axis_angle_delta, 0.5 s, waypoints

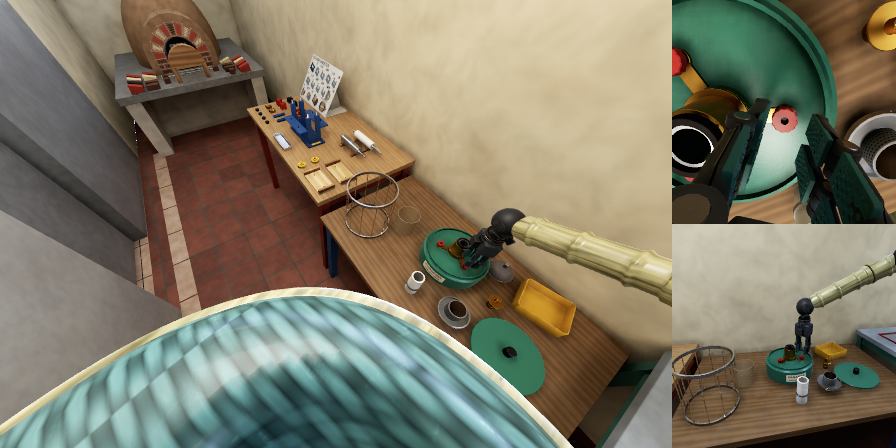R 761 -69 858, 0 0 -100, -89 -45 0, 35. Base. Camera 106 48 1624, 46 40 -79, 66 -75 0

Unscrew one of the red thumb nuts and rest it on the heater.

position: -0.1 0.0 -4.4; rotation: -0.11 -0.72 0.68 0.3
base: 0.0 0.0 0.0
